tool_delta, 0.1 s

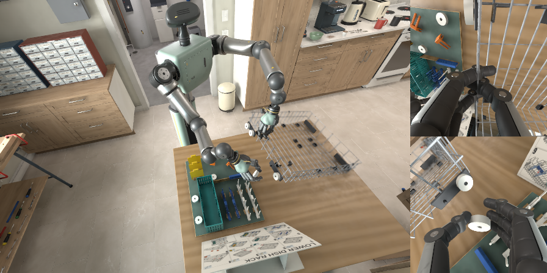R 186 845 472, 71 68 -16, -43 24 -87, 24, tips 0 -21 145, 23 17 146, 0 21 146, -23 22 147. L 261 805 688, -19 95 -25, 95 24 19, 0, tips 0 -13 136, 23 17 136, 0 -20 152, -23 10 141. Base. Camera 1014, -7 75 66, 100 10 0

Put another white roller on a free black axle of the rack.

R482512478483485523485t500503499i500499500m500499499r500496499 L500500497500500500501t500480482i500507495m500540481r500502498 B500500500
